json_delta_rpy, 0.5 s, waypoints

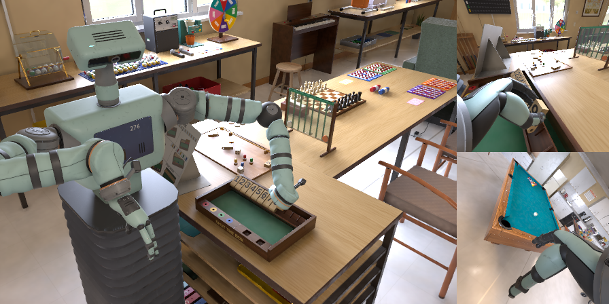R 433 -174 382, 0 0 -100, 100 0 0, 81, tips 13 -10 103, 20 89 104, 5 90 105. L 315 487 107, 0 66 -75, 100 0 0, 22, tips 13 -22 104, 19 -58 105, 5 -57 105. Base. Camera 1020 -470 973, -63 60 -50, 68 73 1

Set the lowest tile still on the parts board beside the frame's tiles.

{"right": {"position": {"x": 1.1, "y": -0.6, "z": -0.7}, "rotation": {"roll": 0.0, "pitch": 0.1, "yaw": 0.0}, "thumb": {"thumb_x": -0.1, "thumb_y": 0.0, "thumb_z": 0.0}, "index": {"index_x": 0.1, "index_y": 0.1, "index_z": 0.0}, "middle": {"middle_x": 0.1, "middle_y": 0.0, "middle_z": 0.0}}, "left": {"position": {"x": 6.1, "y": 1.9, "z": -18.0}, "rotation": {"roll": -3.7, "pitch": 11.9, "yaw": 2.5}, "grip": 0.10, "thumb": {"thumb_x": -0.5, "thumb_y": -11.1, "thumb_z": -3.0}, "index": {"index_x": 1.0, "index_y": 3.0, "index_z": -1.0}, "middle": {"middle_x": -0.3, "middle_y": 8.4, "middle_z": -3.1}}}
